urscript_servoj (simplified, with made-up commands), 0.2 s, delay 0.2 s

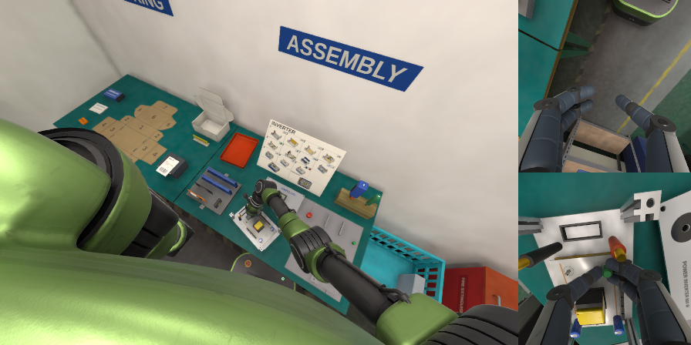R joints -45 24 40 38 -81 60, 359 154 38, 0 0 -100, 89 -45 0, 3, tips 0 -10 146, 12 10 147, -12 10 147. L joints 75 10 81 -37 -108 -69, 125 635 150, 0 0 -100, -97 -23 0, 29, tips 0 24 145, 12 -22 146, -12 -22 146. Torso joints 810. Base. Camera 94 27 1015, 45 17 -87, 36 -93 0
right: servoj([-0.7856, 0.4238, 0.7030, 0.6652, -1.4200, 1.0416])
right: rq_move(249)
right: set_thumb([0.000, -0.010, 0.146])
right: set_index([0.012, 0.010, 0.147])
right: set_middle([-0.012, 0.010, 0.147])
left: servoj([1.3144, 0.1696, 1.4187, -0.6401, -1.8908, -1.1961])
left: rq_move(196)
left: set_thumb([0.000, 0.024, 0.145])
left: set_index([0.012, -0.022, 0.146])
left: set_middle([-0.012, -0.022, 0.146])
set_torso([0.810])
set_base([0.000, 0.000, 0.0000])

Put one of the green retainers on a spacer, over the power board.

right: servoj([-0.7853, 0.4246, 0.7006, 0.6657, -1.4191, 1.0404])
right: rq_move(229)
right: set_thumb([0.000, -0.016, 0.146])
right: set_index([0.012, 0.016, 0.147])
right: set_middle([-0.012, 0.016, 0.147])
left: rq_move(195)
left: set_thumb([0.000, 0.024, 0.146])
left: set_index([0.012, -0.023, 0.146])
left: set_middle([-0.012, -0.023, 0.146])
set_base([0.000, 0.000, -0.0001])
